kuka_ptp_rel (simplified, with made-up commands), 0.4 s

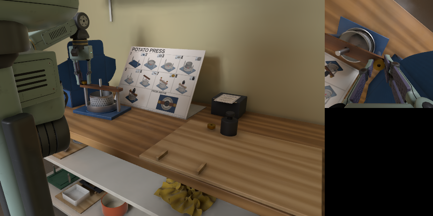R joints -71 106 74 72 79 110 151, 705 317 137, -1 0 -100, -41 91 0, 27. Torso joints 576. Base. Camera -60 -438 356, 85 41 -33, 43 -90 0

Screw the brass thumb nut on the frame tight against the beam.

GRIP(43.7)
